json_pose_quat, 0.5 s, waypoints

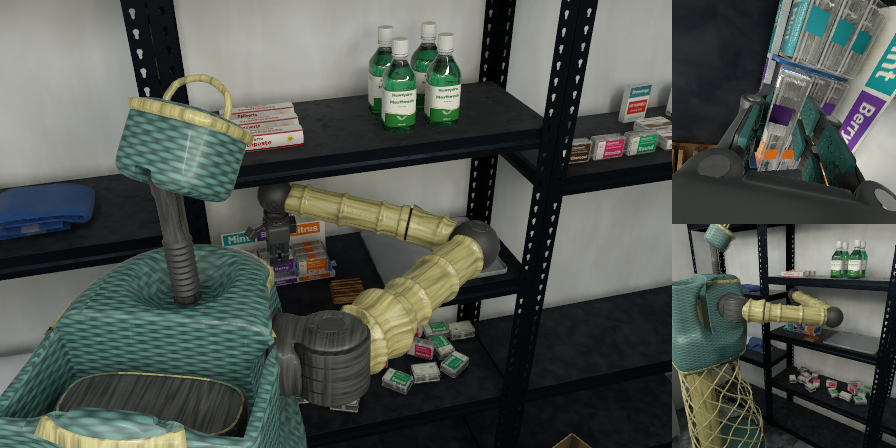R 669 10 101, 30 11 -95, 88 34 32, 32. Base. Camera -702 -350 1046, 85 12 -52, 13 -99 -3
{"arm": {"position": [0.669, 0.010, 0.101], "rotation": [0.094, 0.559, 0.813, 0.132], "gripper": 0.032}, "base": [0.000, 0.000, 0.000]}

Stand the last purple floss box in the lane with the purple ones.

{"arm": {"position": [0.672, 0.011, 0.074], "rotation": [0.083, 0.563, 0.814, 0.119], "gripper": 0.028}}
